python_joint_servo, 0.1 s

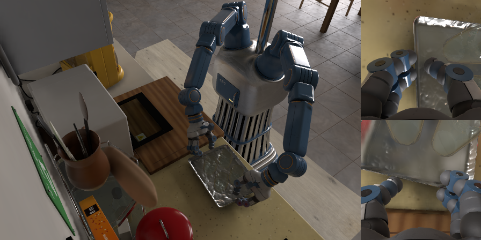R joints -34 84 -10 47 40 39 -3, 566 301 28, 10 65 -76, 98 6 18, 50, tips 0 -37 116, 15 36 117, -15 36 117. L joints 42 58 -6 46 37 55 21, 591 546 40, 58 -30 -76, -12 -95 28, 9, tips 0 16 116, 15 -15 118, -15 -17 118. Torso joints 204. Camera 1062 863 988, -38 -57 -73, -83 56 0
right.servo_j([-0.592, 1.463, -0.180, 0.825, 0.698, 0.676, -0.059])
right.gripper.move(0.050)
right.move_thumb(0.000, -0.037, 0.116)
right.move_index(0.015, 0.036, 0.117)
right.move_middle(-0.015, 0.036, 0.117)
left.servo_j([0.739, 1.013, -0.097, 0.810, 0.647, 0.958, 0.371])
left.gripper.move(0.009)
left.move_thumb(0.000, 0.016, 0.116)
left.move_index(0.015, -0.015, 0.118)
left.move_middle(-0.015, -0.017, 0.118)
torso.move(0.204)

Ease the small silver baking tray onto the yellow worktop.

right.servo_j([-0.596, 1.526, -0.165, 0.751, 0.702, 0.674, -0.058])
right.gripper.move(0.051)
right.move_thumb(0.000, -0.036, 0.116)
right.move_middle(-0.002, 0.038, 0.117)
left.servo_j([0.753, 1.058, -0.086, 0.774, 0.655, 0.973, 0.365])
left.gripper.move(0.000)
left.move_middle(-0.016, 0.004, 0.103)
